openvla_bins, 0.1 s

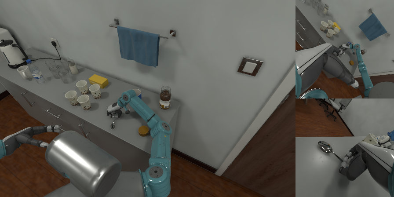R -223 128 1088, -3 71 71, -100 -5 1, 0, tips 18 37 105, 19 52 107, 7 44 64. L -365 142 608, 97 8 23, 20 32 -93, 96, tips 15 12 123, 21 -106 124, 4 -106 125. Camera 857, -3 -70 -71

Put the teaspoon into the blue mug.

127 123 123 131 127 126 2 129 130 126 129 126 126 128 128 128 128 128 128 128 128 128 255 128 128 128 128 128 128 128 128 128
